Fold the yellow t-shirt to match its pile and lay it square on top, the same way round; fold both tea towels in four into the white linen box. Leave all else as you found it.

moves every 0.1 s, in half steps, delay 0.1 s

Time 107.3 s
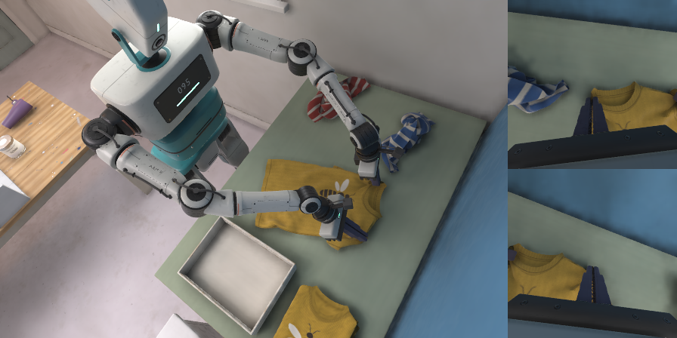C559 R537747318560578480468500405003e425671329 L556748365524597492468500405004e503661433

hold
R500500500500500500510 L500500500501500498510
L500500500501500498508
L500500500500500500500
hold
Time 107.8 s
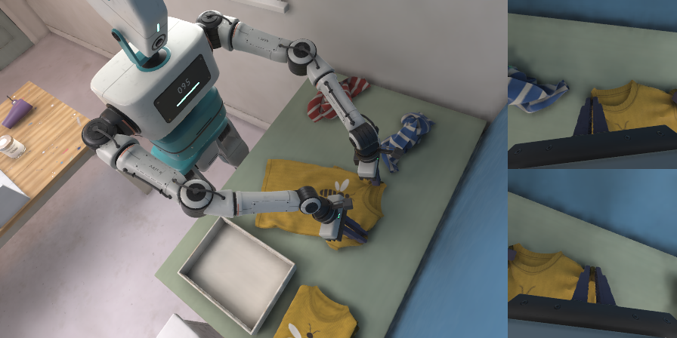C559 R537747318560578480468500405013e425671329 L556748365525596492468501405004e503660433

R500500500500500500497
hold
R500500500500500500496
R500500500500500500509
hold
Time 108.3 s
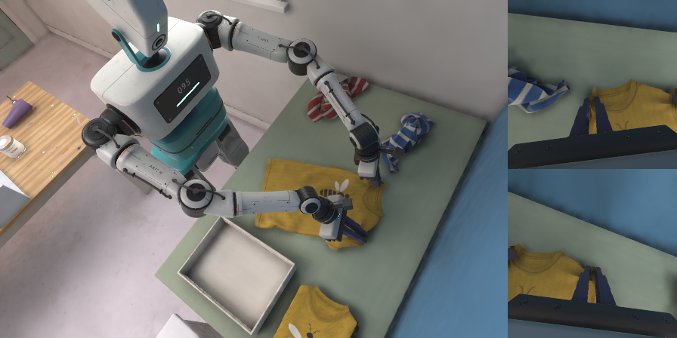C559 R537747318560578480468500405009e425671329 L556748366525597492468501405012e503660433

hold
hold
hold
R500500500500500500513 L500500500500500500513
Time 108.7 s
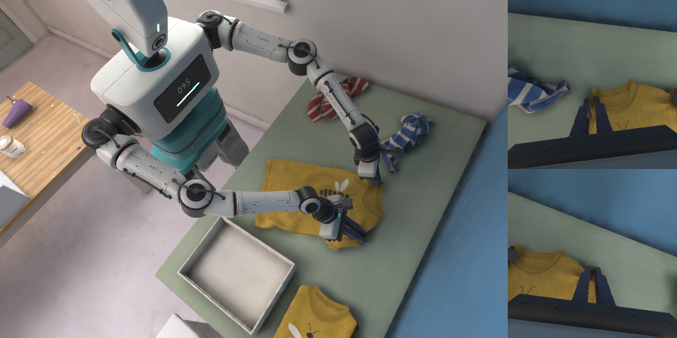C559 R537747318560578480468500405012e425671329 L556748366525597492468501405012e503660433

hold
hold
hold
hold
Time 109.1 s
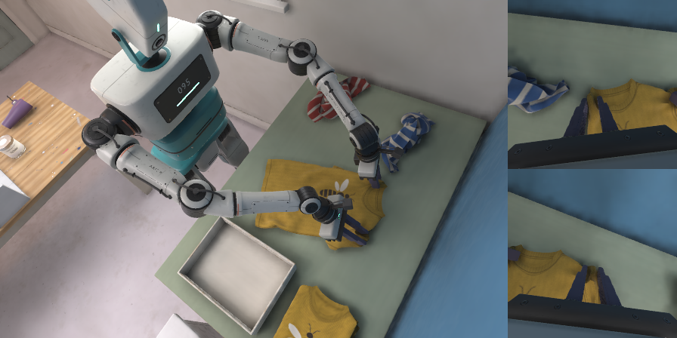C559 R537747318560578480468500405025e425671329 L556748366525597492468501405025e503660433

hold
R500498500500500500505 L500498500500500500505
R495490503 L498488500
R485480506500500500510 L494474501500500500505e509476510
R475466508 L488458503e514464515
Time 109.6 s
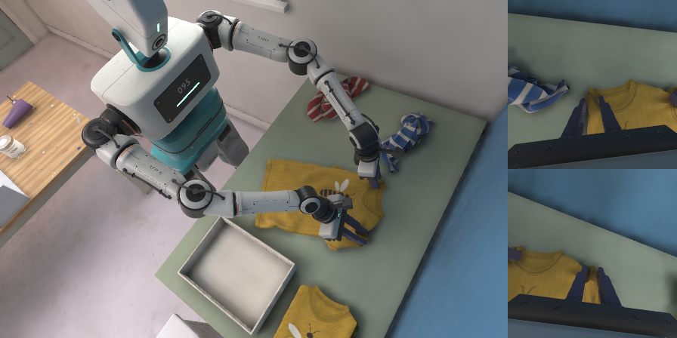C559 R536746319560578480468500405035e424669326 L556746366525597492468501405035e504658434

R469460509 L489450505
R479474507 L491468504
R492492502 L496490501
hold
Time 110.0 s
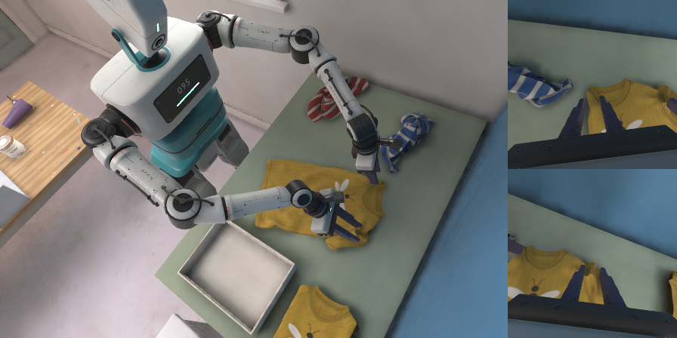C559 R531739320560577480468500405035e420665320 L553738366525596492468501405035e506653437

hold
R484492504501500504500 L500494500
R465482508502500508503e484474475 L500486498500500498503
R445470511505498513500 L499480494499498494500
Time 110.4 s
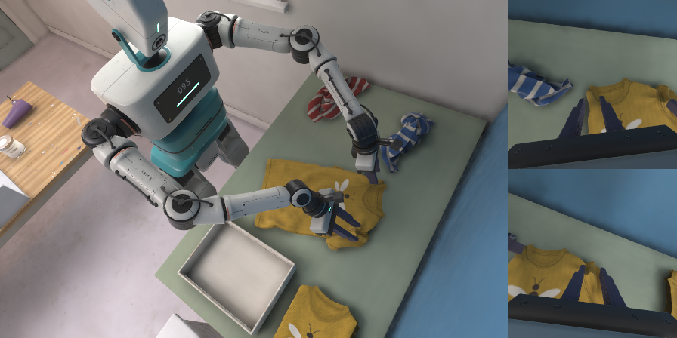C559 R529738321558579480468500405035e418663317 L554737366525596492468501405035e506652438

R430464515506498517500 L496476493499498494500
R424464516507498519500 L495474489497498495500
R423466521507498521500 L494476485497498495505
R423470523507498521500 L493480481499498494500
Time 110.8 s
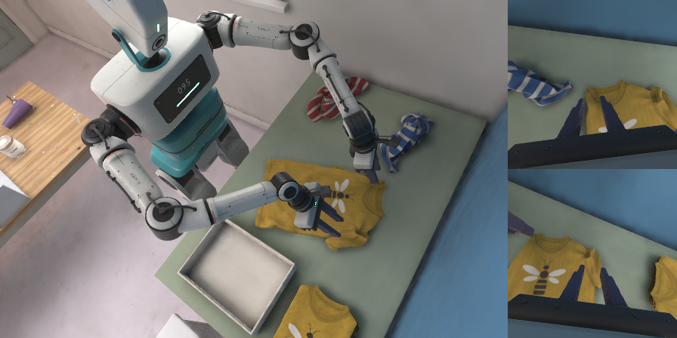C559 R513730324549586484469500405038e411655309 L552732364529595491469500405040e507649438

R424474525507498521503 L490482478499498494500
R424480527507498521500 L488484476499498494500
R425486530507498521500 L490486476498498492500
R426492534507498519500 L490488474498498492500
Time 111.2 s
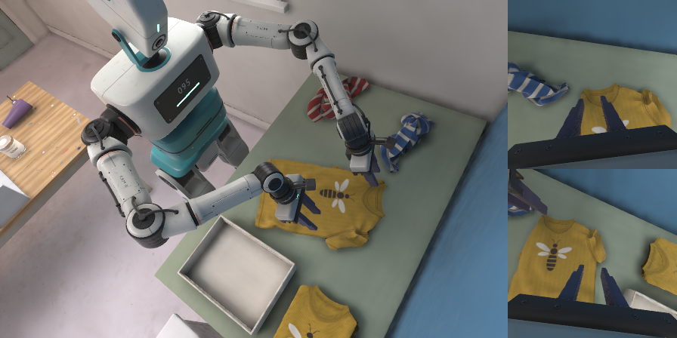C559 R496725329536593489471500404041e405650304 L550728359534593490471501404040e505647435

R426498536505498519500e487482491 L489490470498498492500
R426500536505498521500e497486497 L485492464498498490500e485490473
R427500538507496521500e490490494 L484492461495498489500
R425502541507496521500 L482492453495496489500
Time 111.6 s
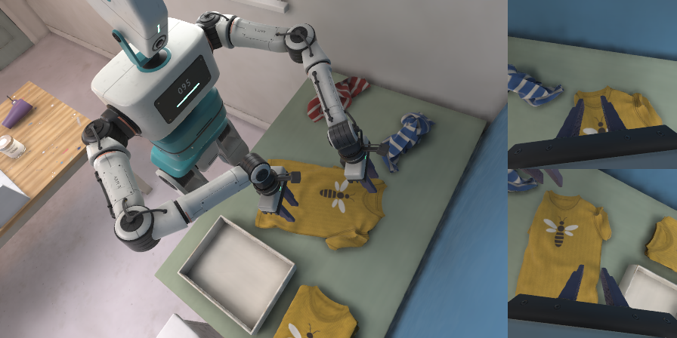C559 R480724337522597493472500404041e401647302 L548726352541591489472501404040e502646429

R424502543505498521500 L478496450498496490500
R424500545505498521500 L476496444498496490500
R428500544507496519500 L476496444497498488500
R443500536506496515500 L480496453498498490500
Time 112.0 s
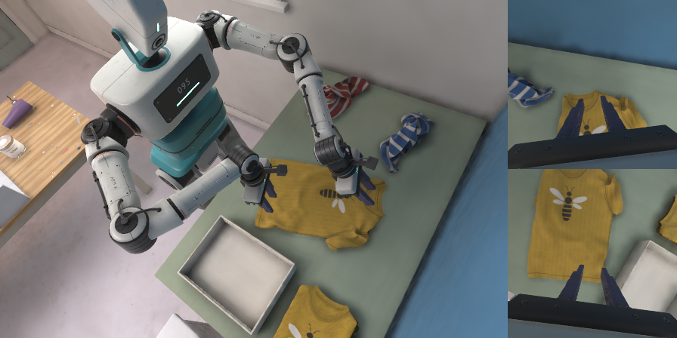C559 R463724347507600497475499403041e400647301 L543725340548587488475501403040e495648418

R459500526503498512500 L486500466499498494500
R479500515502500508500 L493500481
hold
hold
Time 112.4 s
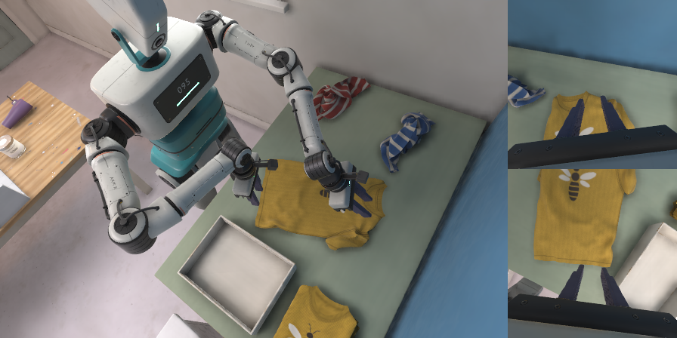C559 R456724352501600500476500403041e400647302 L540724334551585489476501403040e490650413

R500502500
L500502500
R500510500e500506500 L500510500e500506502
R500526500e500522500 L500526500e502522501
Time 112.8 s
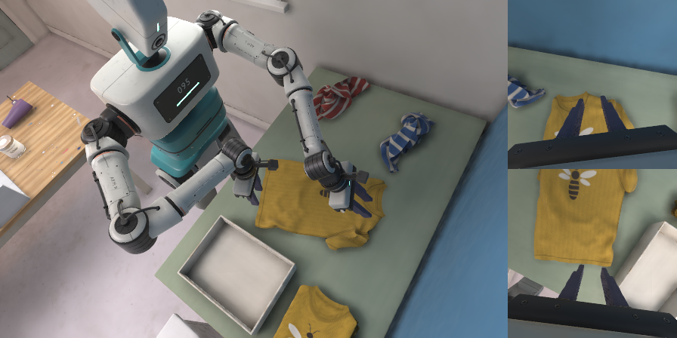C559 R456725352500600500476500403041e400648302 L540725334551585488476501403040e491650413

R500540500e500538500 L500540500e502538501
R500548500e500548500 L500550500500500500500e500548502
R500552500e500552500 L500554500e500550500
R500552500e502550500 L500554500e500550500
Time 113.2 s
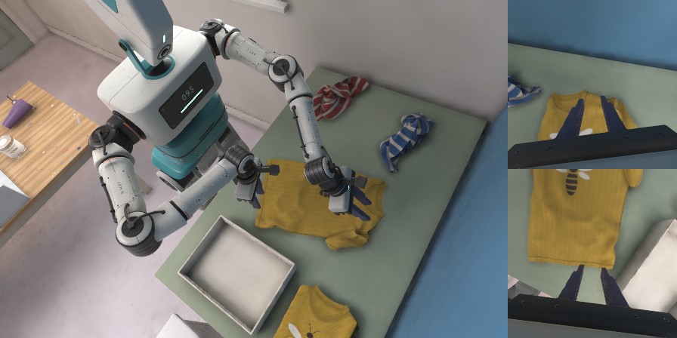C559 R455734352500600500476500403041e400658302 L540734334551585488476501403040e491660413

R502546500e500544500 L500544500e500546500
R502532500e500536500 L500530500e502534501
R500514500e498520499 L500514500e500516502
Le500506500
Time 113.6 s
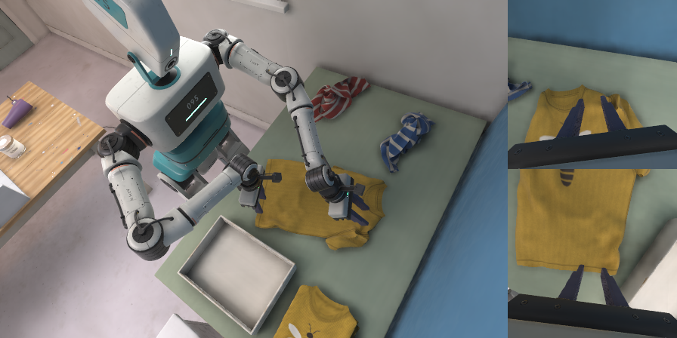C559 R456743352500600500476500403041e400665302 L540743334552585488476501403040e491668413

L500500500
hold
hold
R501508506 L510504498499500496500
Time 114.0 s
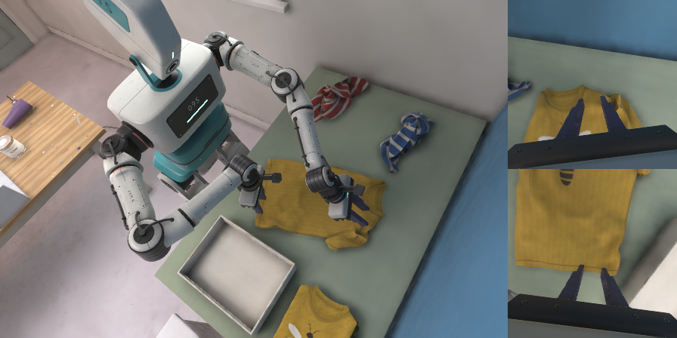C559 R456743351500600500476500403041e400666302 L540743334551585488476501403040e491668413

R503514512 L519508495497500495500
R505516511 L521512495497500495500
R505516511 L519512493499502494500
R502516508 L513512493499502494500
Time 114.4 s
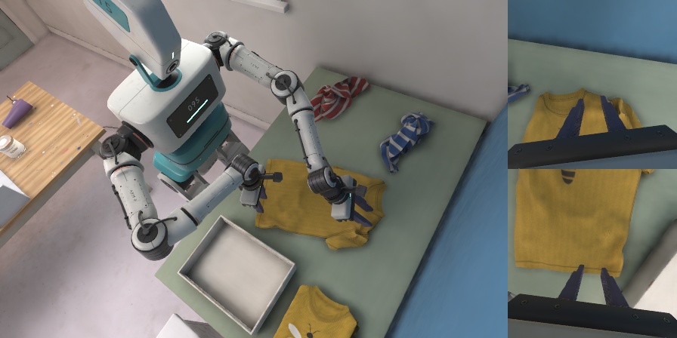C559 R456746354500600500476500403041e402667303 L544745333554583487476500403040e489671412

R501518504 L509512494497500495500
R500518502 L507514496
R500518500 L505516497500500498500
R500518500 L503518497
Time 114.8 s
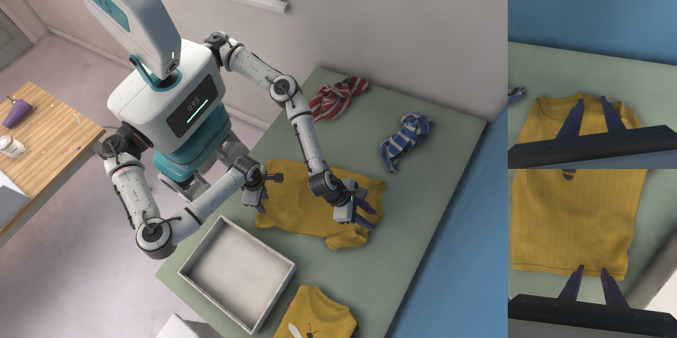C559 R457750354500600500476500403041e403669303 L546748332557581485476499403040e488674411

R500516500 L501516498
R500510500500500500500 L502510500
hold
hold
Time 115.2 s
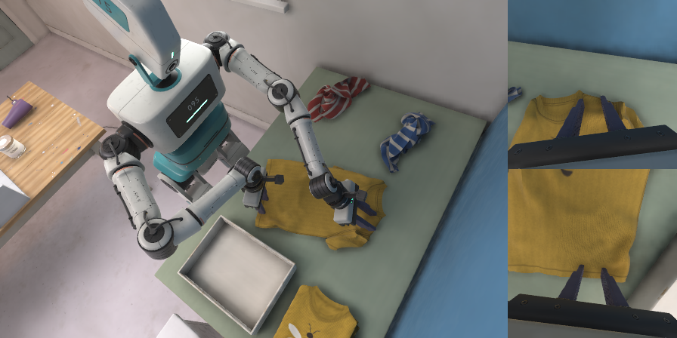C559 R456752354500600500476500403041e403670303 L547750332558580485476500403040e487675410

hold
R500508500500500502493 L500508500500500502494
hold
R500508500500500500500
R500508500500500500504
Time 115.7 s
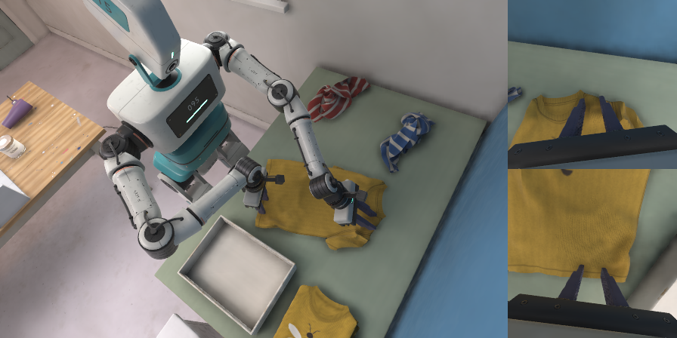C559 R456752354500600500476499403041e403670304 L547750331557581485476500403034e487675410

hold
hold
R500508498500500500493 L500506502500500500493
hold
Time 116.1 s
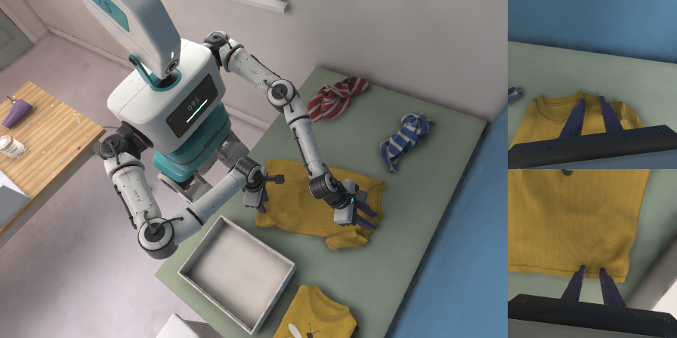C559 R457752355500600500476500403035e403670304 L547750331558580485476500403028e487675411

hold
hold
hold
hold
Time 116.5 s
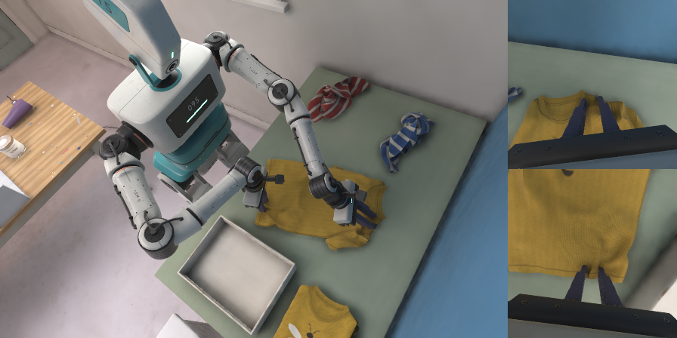C559 R457752355500600500476500403028e403670303 L547750331558580485476500403028e487675411

R500508498500500500493 L500508500500500502493
hold
hold
hold
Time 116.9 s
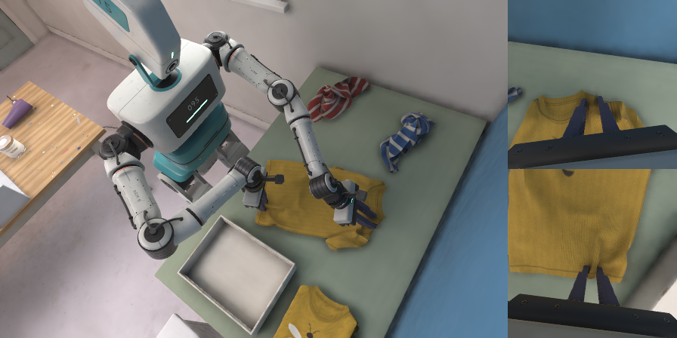C559 R457752355500600500476500403021e403670303 L547750331558580485476500403021e487675411

hold
hold
R500508500500500502493 L500508502500500502493
hold
R500508498500500500493
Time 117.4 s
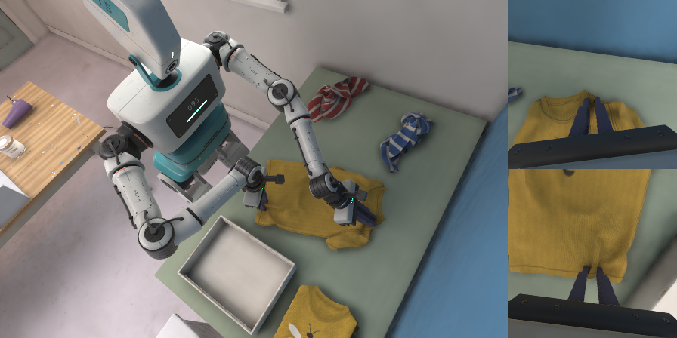C559 R457752355500600500476500403021e404670304 L547750331557580485475499403014e487675411

hold
hold
hold
R500508500500500500494 L500508500500500500495
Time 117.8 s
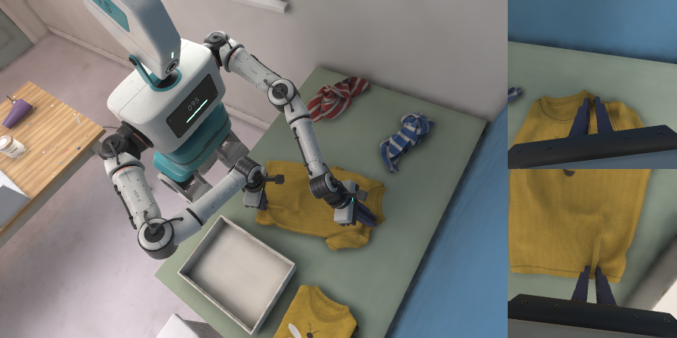C559 R457751354500600500476500403014e403670303 L547750331557580485475499403014e487675411

hold
L499508502500500502495
hold
hold
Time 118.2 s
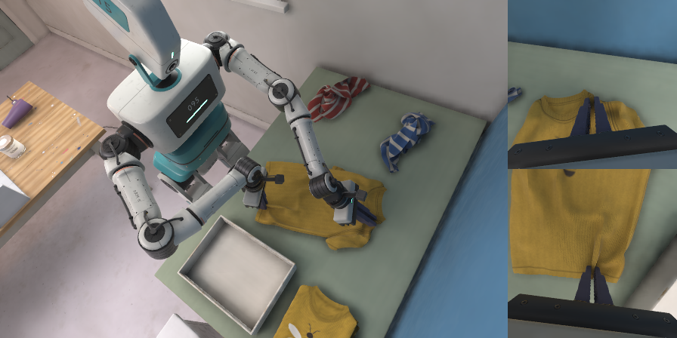C559 R457751355500600499476500403008e403670303 L547750332558580485475499403008e488675411

L500508500500500502497
hold
hold
L498508500502500501505
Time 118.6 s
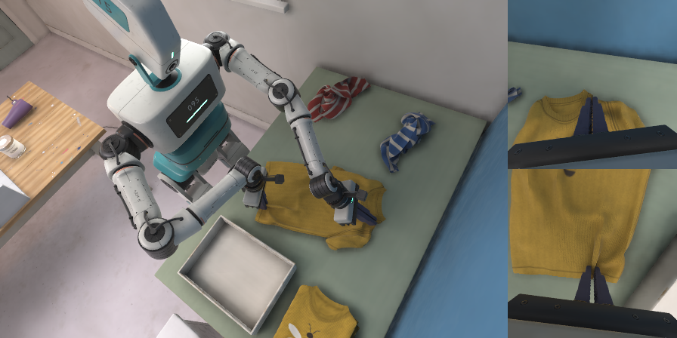C559 R457751355500600499476500403008e403670303 L547750332557580485475499403003e487675411

hold
L498508500500500502495
hold
hold
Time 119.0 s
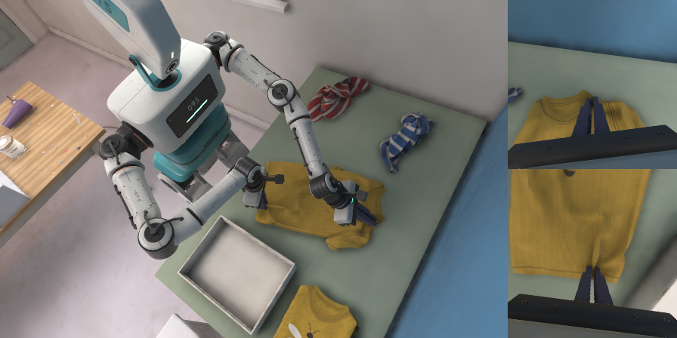C559 R457751355500600499476500403008e403670303 L547750331557581485475500403003e487675411

hold
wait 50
R498494500 L500492502
R496476501 L500476500
R498454500500500500495 L502456500
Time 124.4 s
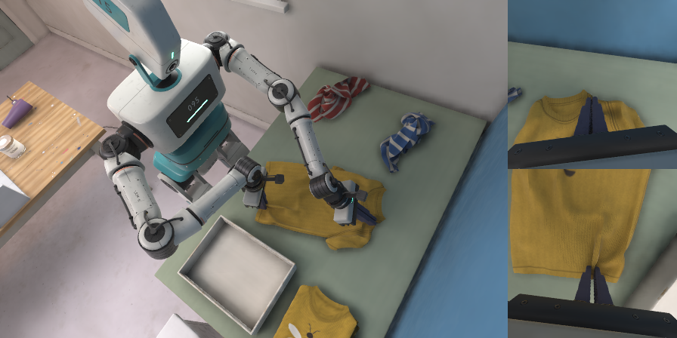C559 R456750355500600500476500403007e403669303 L547748332557581485475500403003e488673411

R496438501 L500440500500498500500
R496434501500498500500 L501438504500496500500
R498438499500494502500e498482500 L501440506500494500500e503460503
R497440495500490502500e494464499 L502440510500490500500e500458500
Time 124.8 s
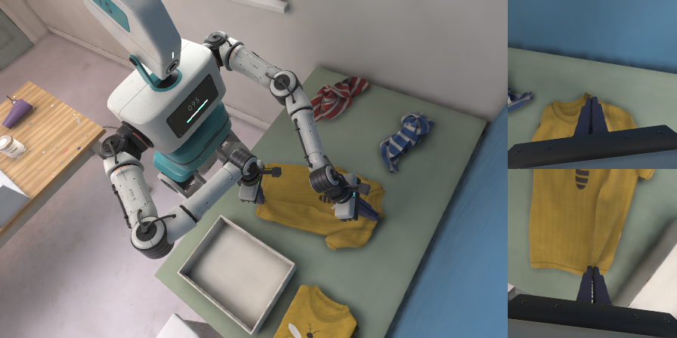C559 R456737355500600500477500403003e402663303 L547736332557581486477500403003e490665413

R496442493500486500500 L502442516500486500500
R496442493500484500500 L502444526500484500500
R496444491500484502500 L502442534500484500500
R495444487500484500500 L504444540500482500500
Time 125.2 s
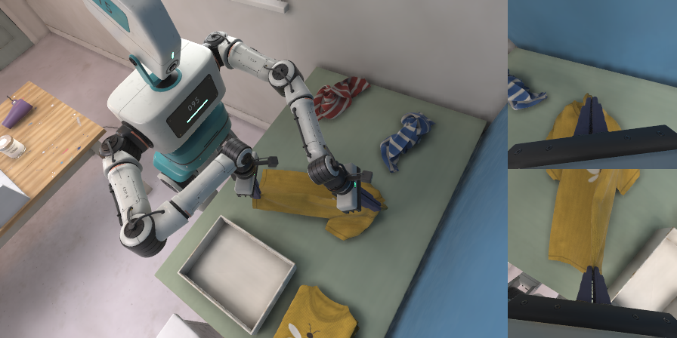C559 R455724353500600500488500401003e400655302 L547723336559581492487499401003e492657415

R494444485500484500500 L503444545502482500500
R492446485500484502500 L501446547502484501500
R494446485500484500500 L502446549500484502500
R494448485500484500500 L502446551500484500500
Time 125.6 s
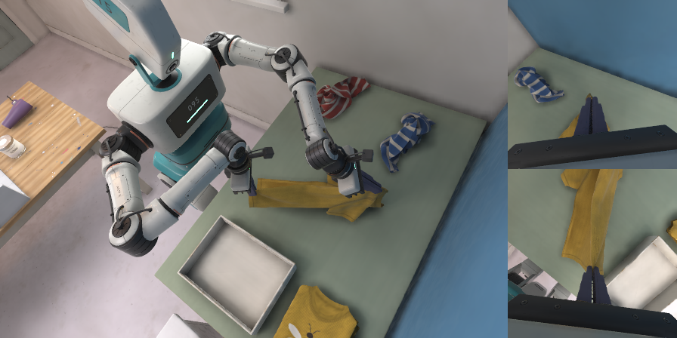C559 R454711350500600500500500400003e396651301 L548710346559581499499500400003e495649421

R494448485498484500500 L500448551500484500500e509460529
R496448484498484500500 L500450551502484500500
R499450486500484502500 L500448549502482501500
R501450485500480502500e493474504 L499450548500478502500
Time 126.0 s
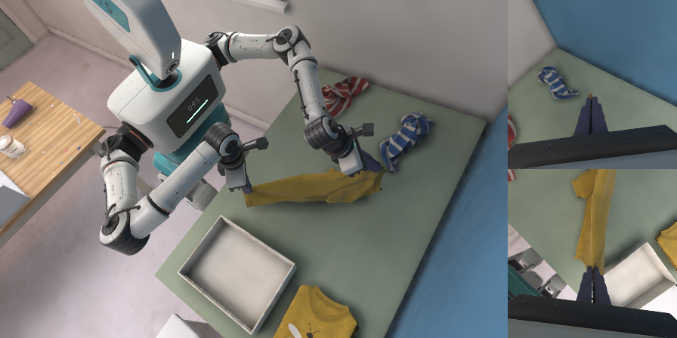C559 R453699346500600500512500401003e394646302 L548698358559581506511500401003e497641428

R504450483500476500500e492464508 L497450548500476500500
R509450479500476500500e492462510 L496450550502474500500
R513450476498476500500e495460514 L494448553502474500500
R518450473498474500500e496456517 L495450555500474500500
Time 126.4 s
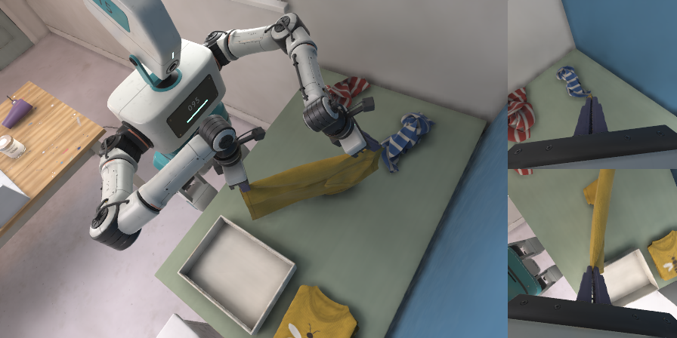C559 R454688342500600500530500404003e393638304 L547687369556581517529500404003e496635432

R524450472500474500500e496456519 L493450555500474500500
R527452469500474498500e503462520 L488452554500472502500
R529456466498474499500e507466521 L488454552502472500500e488470511
R529458466498474500500e512470524 L485458549502474500500e482462511
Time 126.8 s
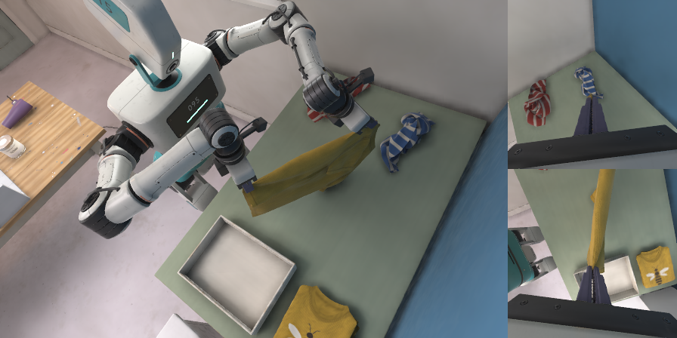C559 R460677336500600500548500412003e393629308 L545676381552581527548499412003e495629436

R532460470500474500500e515470527 L483462547502474500500e478460510
R536466469500474498500e519474528 L482466544500472502500e481470505
R539470466498472499500e524478531 L478468538500470502500e482478500
R544472463498470499500e537488532 L475472535502470500500e481480496
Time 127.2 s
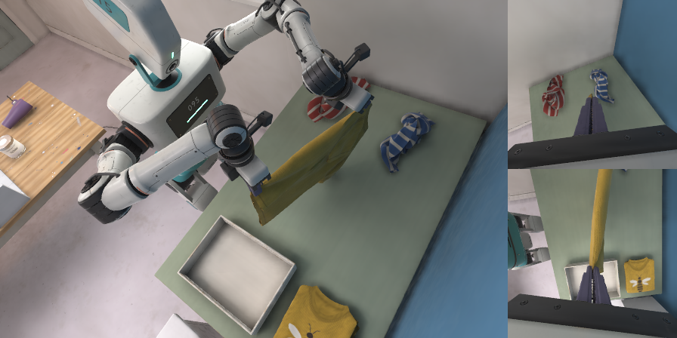C559 R467669329500600500565500424003e398624315 L541668391545581538565500424003e491622437

R546474462498470499500e545498532 L477476532502470500500e485484496
R540484468500474500500e542504529 L479482526500476500500e487488497
R530490478500482500500 L486488518500482500500e489488497
R516496488498490499500 L492492510e493494496
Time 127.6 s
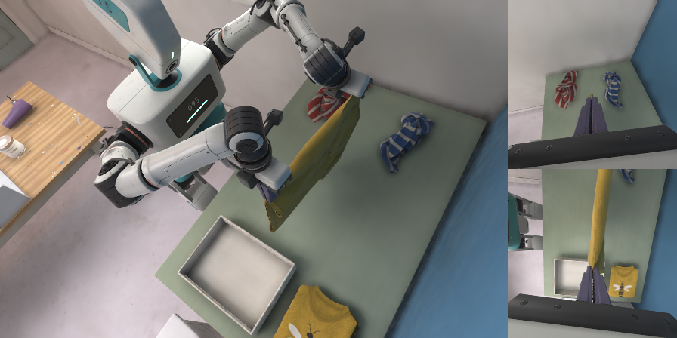C559 R476664321500600501579501438003e407624321 L536663397537581546579499438003e488618437

Le498498499
hold
L500500500500498500500
hold
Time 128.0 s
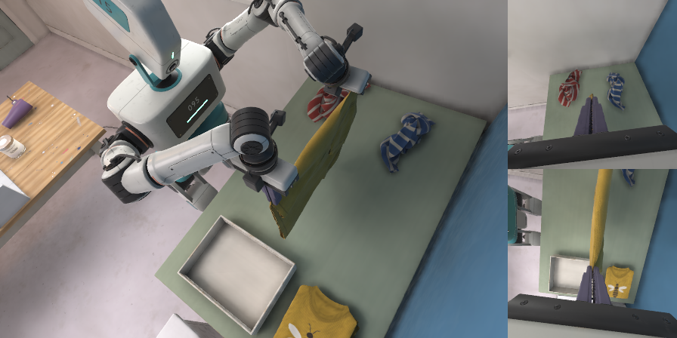C559 R477664320501600499580499441003e407624322 L535662398536581547580500440003e487618437

hold
hold
hold
hold
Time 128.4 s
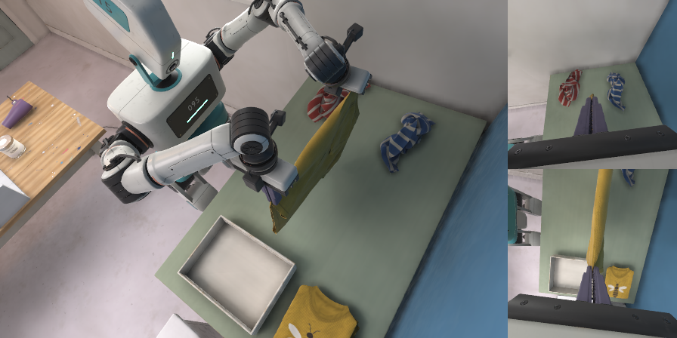C559 R477664320500600499580499441003e407624322 L535662398535581547581500441003e487618436

hold
hold
hold
hold
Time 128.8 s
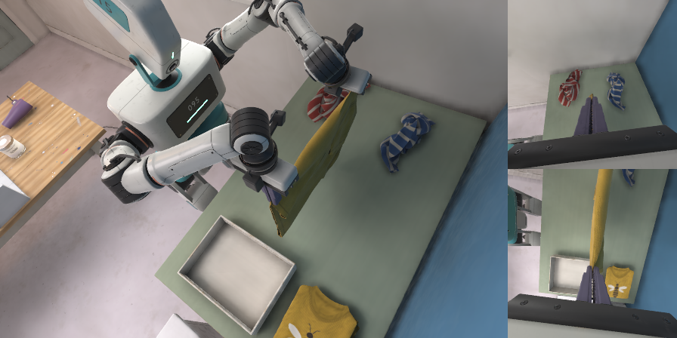C559 R477664320500600500580499441003e407624322 L535662398535581547580500441003e487618436

hold
hold
hold
hold
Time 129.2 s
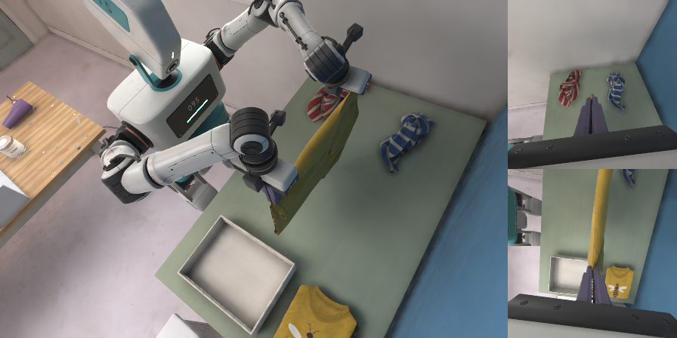C559 R477664320500600500580499441003e407624322 L535662398535581547580500441003e487618436

hold
hold
hold
hold
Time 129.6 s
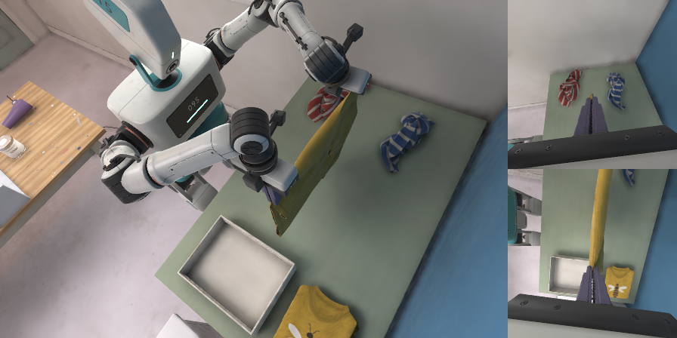C559 R477664320500600500580499441003e407624322 L535662398535581547580500441003e487618436

hold
hold
R500510500 L498512500
R499522502 L496524501
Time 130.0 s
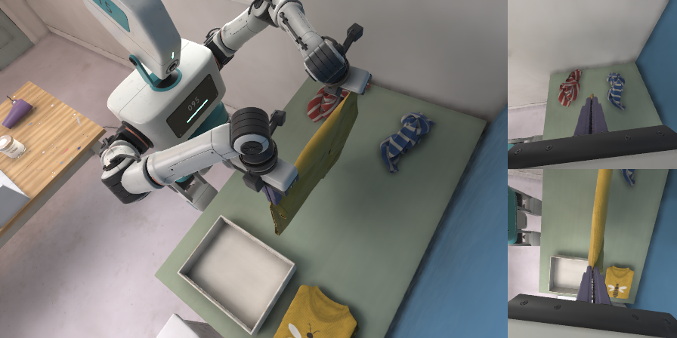C559 R477664320501600499580499441003e407624321 L535663398535581547581499441003e488618437

R493532504 L493534506
R488536509 L488536509
R481530515 L481530515
R474522521 L474522521
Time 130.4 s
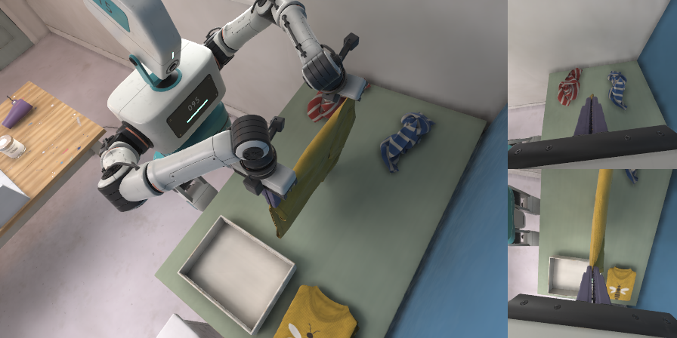C559 R475671322500600499580499441003e403626316 L533670399536580547580499441003e491619441

R467518524 L467518524e504486532
R463516527 L463516527500500502500e502486533
R463518527 L463518527e503490530
R467520526 L467522524
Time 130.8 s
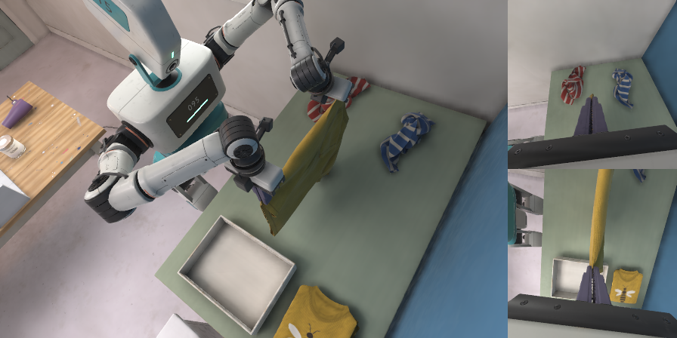C559 R468675327501600499580499440003e396627311 L526674405536581547580499440003e491616448

R471522524 L471522524
R470524522 L471524524
R470524522 L470524522
R470524522 L470524522
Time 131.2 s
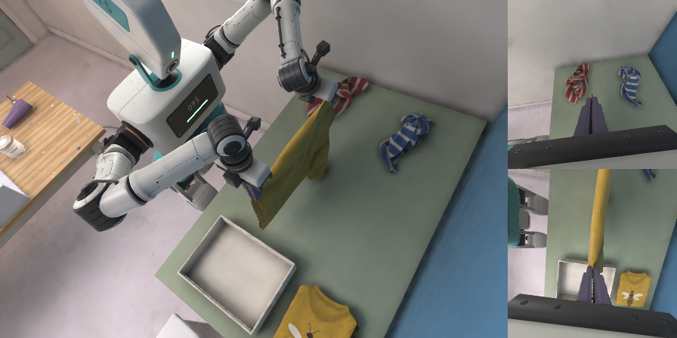C559 R461681333501600499580499440003e391628308 L519679410536581547580500440003e493616453

R470526522 L470526522
R472528521 L472528521e499498515
R472528521 L472528521
R472530521 L472528521
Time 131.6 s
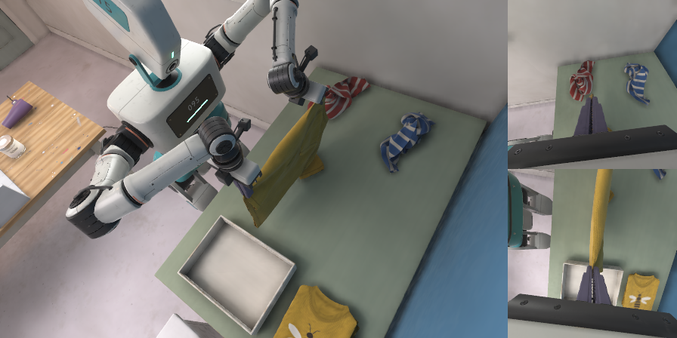C559 R455687337501600499580499440003e387630305 L513685415536581547580500440003e493616457

R474530521e484502494 L472530521
R474530521 L472532521
R474530519 L474532521
R474534519 L474534519
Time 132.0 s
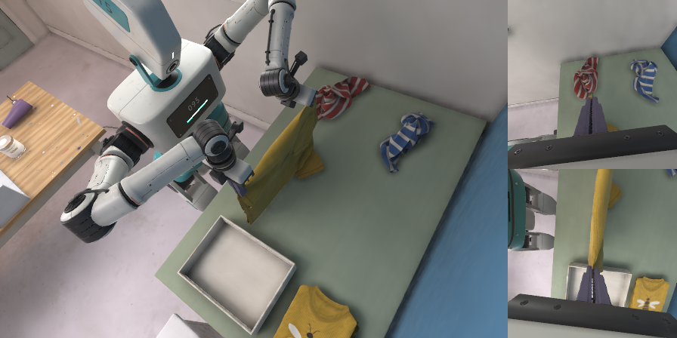C559 R449693342501600499580499441003e383631304 L506692419536581547580500440003e494617459

R474536519 L476534518
R476536518 L476534518
R476536518 L476536518
R478534518 L478536518e503502495
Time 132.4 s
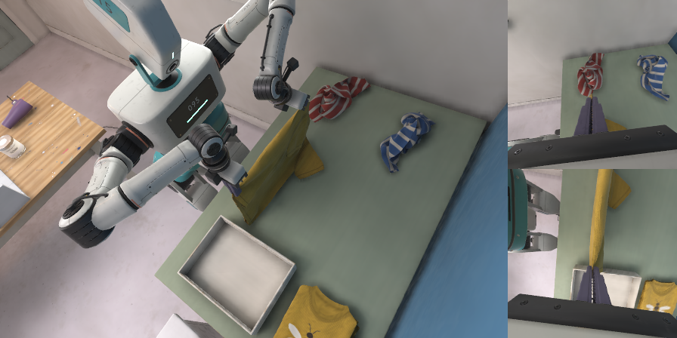C559 R443701346501600499580499440003e382633302 L501700423536581547580500440003e496619459

R483528514 L482530512
R486522510 L488522509
R493512504 L493512506
hold
